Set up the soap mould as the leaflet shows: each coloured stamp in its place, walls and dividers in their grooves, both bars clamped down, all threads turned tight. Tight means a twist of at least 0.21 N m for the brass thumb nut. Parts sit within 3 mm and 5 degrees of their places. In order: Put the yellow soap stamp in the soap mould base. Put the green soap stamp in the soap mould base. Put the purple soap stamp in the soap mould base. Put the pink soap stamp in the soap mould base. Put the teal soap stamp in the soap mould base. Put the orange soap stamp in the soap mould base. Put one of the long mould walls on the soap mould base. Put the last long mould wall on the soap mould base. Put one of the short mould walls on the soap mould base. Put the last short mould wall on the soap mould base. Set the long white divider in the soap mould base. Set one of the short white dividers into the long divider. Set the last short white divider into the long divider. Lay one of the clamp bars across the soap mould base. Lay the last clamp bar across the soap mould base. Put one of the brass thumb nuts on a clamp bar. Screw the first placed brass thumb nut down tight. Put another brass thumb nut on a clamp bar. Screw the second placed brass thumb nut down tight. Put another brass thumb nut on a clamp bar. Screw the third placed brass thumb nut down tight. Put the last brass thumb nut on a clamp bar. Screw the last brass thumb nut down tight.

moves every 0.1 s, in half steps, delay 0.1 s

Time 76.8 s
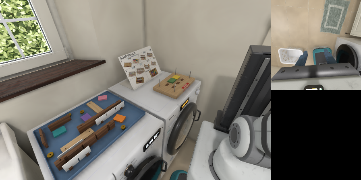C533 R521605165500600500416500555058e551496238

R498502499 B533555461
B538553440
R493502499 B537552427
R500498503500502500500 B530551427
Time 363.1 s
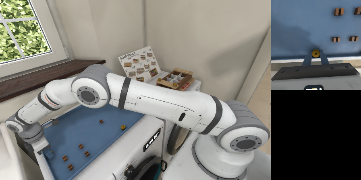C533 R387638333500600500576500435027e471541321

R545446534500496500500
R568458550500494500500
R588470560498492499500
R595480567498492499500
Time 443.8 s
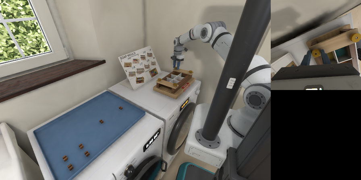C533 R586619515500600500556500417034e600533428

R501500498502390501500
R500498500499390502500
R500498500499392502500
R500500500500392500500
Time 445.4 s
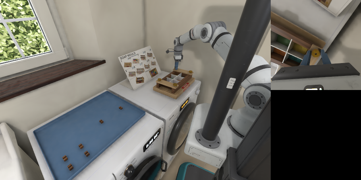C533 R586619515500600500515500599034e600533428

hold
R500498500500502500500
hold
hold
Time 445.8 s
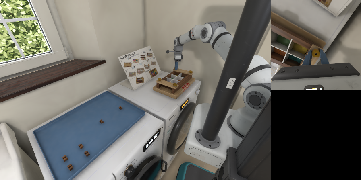C533 R586620515500600500515500599026e600533428

R500498500500522500500
R500498500500562500500
R500498500500596500500
R500498500498608499500
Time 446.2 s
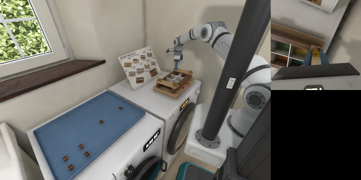C533 R586620515500600500541500591026e600533428

R500498500500608497500
R500498500500608497500
R500498500501610498500
R500498500501610498500
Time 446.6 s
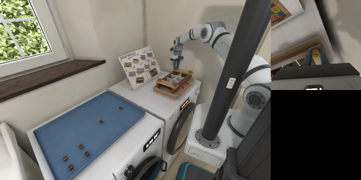C533 R586620515500600500593500538026e600533428

R500498500501608498500
R500498500501608498500
R500498500501610498500
R500498500498610499500
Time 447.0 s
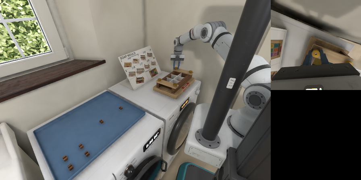C533 R586620515500600500593500463026e600533428

R500498500498608499500
R500498500498608499500
R500498500500610497500
R500498500500610497500
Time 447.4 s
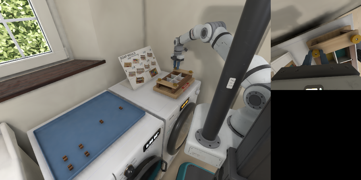C533 R586620515500600500542500409026e600533428

R500498500500608497500
R500498500501608498500
R500498500501610498500
R500498500501610498500
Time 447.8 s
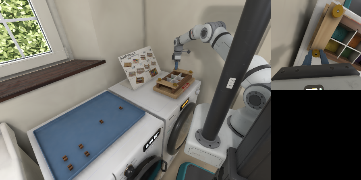C533 R586620515500600500468500405026e600533428

R500498500501610498500
R500498500501608498500
R500498500501586498500
R500498500500546500500
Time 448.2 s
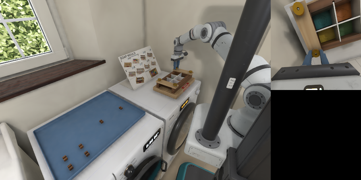C533 R586620515500600500412500453026e600533428

hold
hold
R500498500500500500510
R500498500500500500508
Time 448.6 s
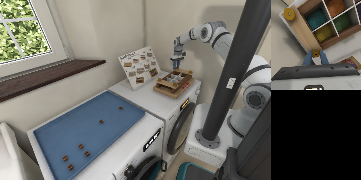C533 R586620515500600500407500464026e600533428

hold
hold
R500500500500492500500
R500500500500454500500
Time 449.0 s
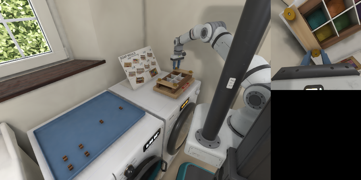C533 R586619515500600500407500464034e600533428

R500500500500412500500
R498500499500390500500
R498500499500384500500
R500500500500384500500
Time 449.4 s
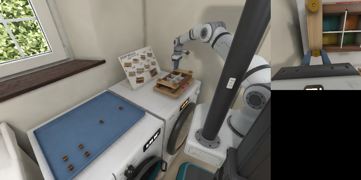C533 R586620515500600500443500418034e600533428

R501498498499384502500
R501498498499384502500
R500500500500382503500
R500500500500382503500
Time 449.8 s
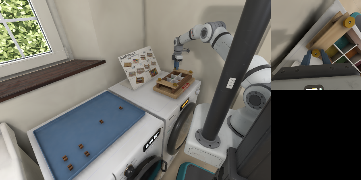C533 R586619515500600500521500402034e600533428

R500500500500384500500
R500498500500384500500
R498500499500384500500
R500500500499384502500
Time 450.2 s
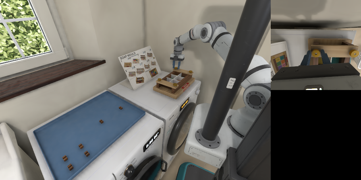C533 R586619515500600500586500448034e600533428

R500500500499384502500
R500498500499384502500
R500500500502384501500
R500500500502382501500
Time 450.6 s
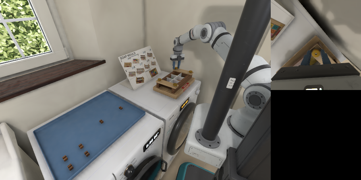C533 R586619515500600500596500527034e600533428

R501500498500390500500
R501498498500428500500
hold
hold
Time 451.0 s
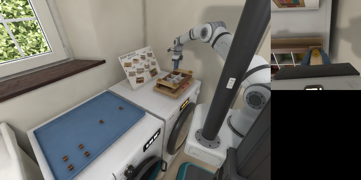C533 R586620515500600500563500578034e600533428

R500500500500500500466
hold
hold
hold
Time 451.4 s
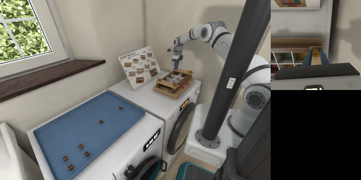C533 R586620515500600500562500578027e600533428

R500500500500508500500
R500500500500546500500
R500500500500588500500
R500500500498612499500
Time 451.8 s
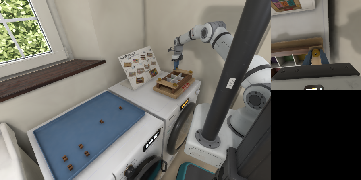C533 R586620515500600500577500564026e600533428

R500500500498616499500
R500500500500616497500
R500500500501616498500
R500500500501616498500
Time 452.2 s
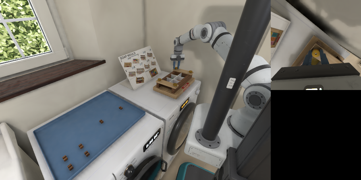C533 R586620515500600500599500489026e600533428

R500498500500616497500
R500498500500616497500
R500498500500618497500
R500498500501618498500
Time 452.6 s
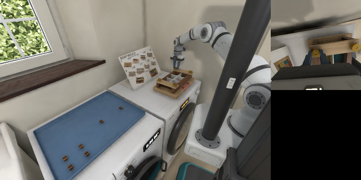C533 R586620515500600500561500420026e600533428

R500498500500616500500
R500498500500616500500
R500498500501616498500
R500498500500618497500
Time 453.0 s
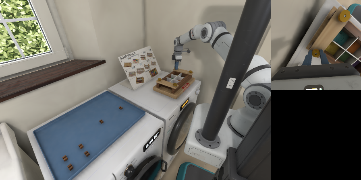C533 R586620515500600500483500401026e600533428

R500498500500616497500
R500498500500616500500
R500498500500610500500
R500498500501572498500
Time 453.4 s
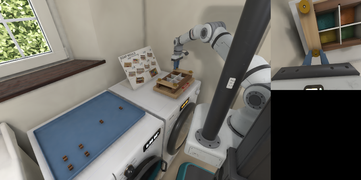C533 R586620515500600500417500444026e600533428

R500498500501530498500
hold
R500498500500500500500
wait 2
R500498500500500500510
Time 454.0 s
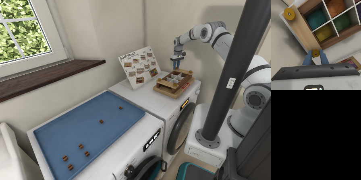C533 R586620515500600500407500464026e600533428

R500498500500500500508
hold
hold
R500500500500476500500
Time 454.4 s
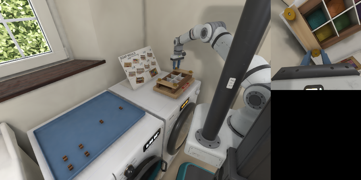C533 R586619515500600500407500464034e600533428

R500500500500432500500
R500500500500398500500
R498500499500386500500
R498500499499384502500
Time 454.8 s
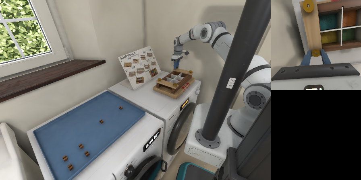C533 R586619515500600500435500424034e600533428

R501500498499382502500
R503500500500382503500
R500498500500384503500
R498498499500384500500
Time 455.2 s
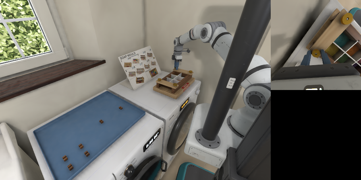C533 R586620515500600500511500401034e600533428

R498500499500384500500
R500500500499384502500
R502500501499384502500
R500500500500384500500
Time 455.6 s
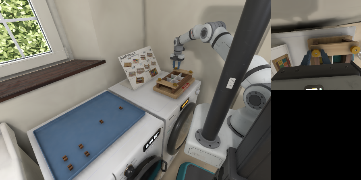C533 R586619515500600500580500440034e600533428

R500500500502384501500
R498498499500382503500
R501498498499382502500
R500500500500384500500
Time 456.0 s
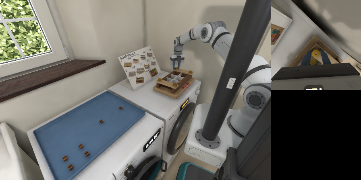C533 R586619515499600500599501517034e600533428

R500500500500384500500
R500500500500408500500
R500500500500450500500
hold
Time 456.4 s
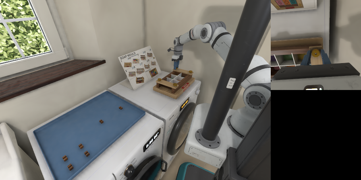C533 R586620515500600500564500577034e600533428

hold
R501498498500502500466
hold
hold
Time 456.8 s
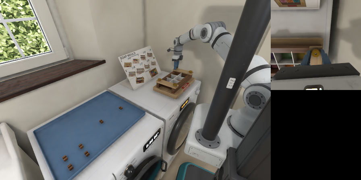C533 R586619515500600500562500578034e600533428

hold
hold
hold
R500500500500524500500
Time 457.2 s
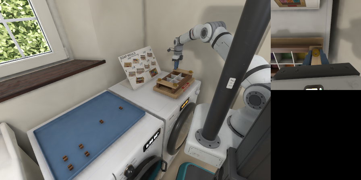C533 R586619515500600500563500578026e600533428

R500500500500568500500
R500500500500602500500
R500500500501614498500
R500500500501616498500
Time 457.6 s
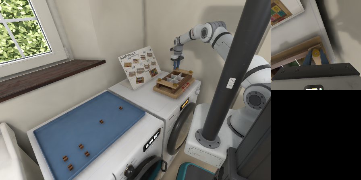C533 R586619515500600500592500539026e600533428

R500500500500616497500
R500500500498616499500
R500500500498616499500
R500500500501618498500
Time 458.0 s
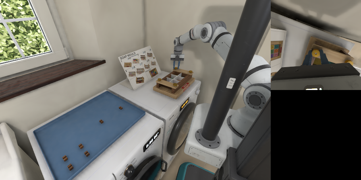C533 R586619515500600500592500460026e600533428

R500500500500618497500
R500500500500616497500
R500500500498616499500
R500500500498616499500
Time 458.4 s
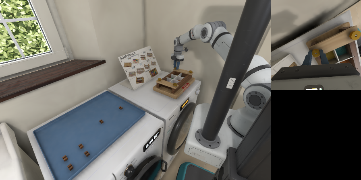C533 R586620515500600500534500406026e600533428

R500500500500616497500
R500500500500616497500
R500500500501618498500
R500500500500618500500
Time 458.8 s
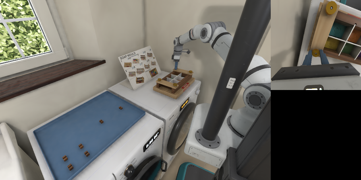C533 R586620515500600500455500411026e600533428

R500500500501616498500
R500498500501592498500
R500498500500550500500
hold
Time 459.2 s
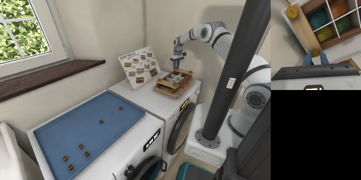C533 R586620515500600500408500462026e600533428

hold
hold
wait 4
R498496499500500500510
R498496499500500500508
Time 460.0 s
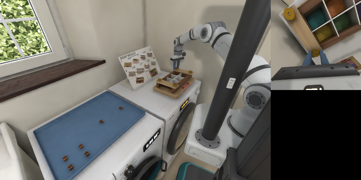C533 R586620515500600500407500464026e600533428

hold
hold
R500502500500476500500
R500500500500432500500
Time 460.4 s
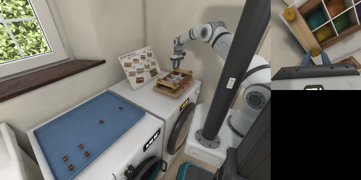C533 R586619515500600500407500463034e600533427

R500500500500398500500
R500500500500386500500
R501500498499384502500
R501500498499382502500
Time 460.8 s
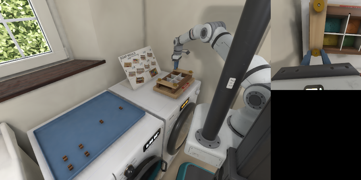C533 R586619515500600500452500412034e600533428

R500498500500382503500
R500498500502384501500
R500498500500384500500
R500500500500384500500
